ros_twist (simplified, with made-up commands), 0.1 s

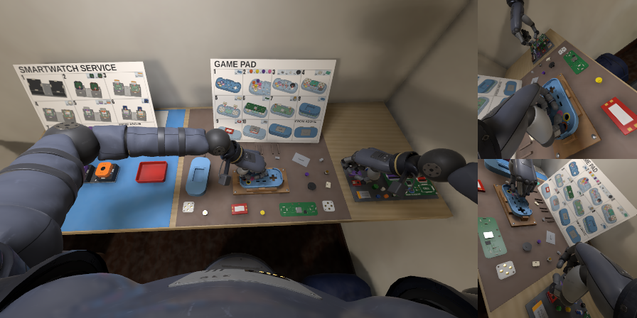R 434 -335 87, 0 0 -100, 77 64 0, 3, tips 18 33 106, 18 60 107, 6 43 74, -10 40 66, -21 39 60. L 430 -20 30, 0 0 -100, -11 99 0, 2, tips 17 -35 106, 18 -59 108, 7 -43 72, -9 -40 64, -22 -40 57. Base. Head 4 58. Camera 119 5 651, 53 4 -85, 7 -100 0

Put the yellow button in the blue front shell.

right_twist: {linear: {x: 0.000, y: 0.000, z: 0.000}, angular: {x: 0.00, y: 0.00, z: 0.00}}
right_gripper: {position: 0.003}
right_thumb: {thumb_x: 0.000, thumb_y: 0.000, thumb_z: 0.000}
right_index: {index_x: 0.000, index_y: 0.000, index_z: 0.000}
right_middle: {middle_x: 0.000, middle_y: 0.000, middle_z: 0.000}
right_ring: {ring_x: 0.000, ring_y: 0.000, ring_z: 0.000}
right_little: {little_x: 0.000, little_y: 0.000, little_z: 0.000}
left_twist: {linear: {x: 0.001, y: 0.000, z: 0.009}, angular: {x: 0.00, y: 0.00, z: 0.00}}
left_gripper: {position: 0.001}
left_thumb: {thumb_x: 0.000, thumb_y: 0.000, thumb_z: 0.000}
left_index: {index_x: 0.000, index_y: 0.000, index_z: 0.000}
left_middle: {middle_x: 0.000, middle_y: 0.001, middle_z: 0.010}
left_ring: {ring_x: 0.000, ring_y: -0.001, ring_z: 0.011}
left_little: {little_x: 0.000, little_y: 0.000, little_z: 0.000}
cmd_vel: {linear: {x: 0.000, y: 0.000}, angular: {z: 0.00}}
head: {pan: 0.00, tilt: 0.00}
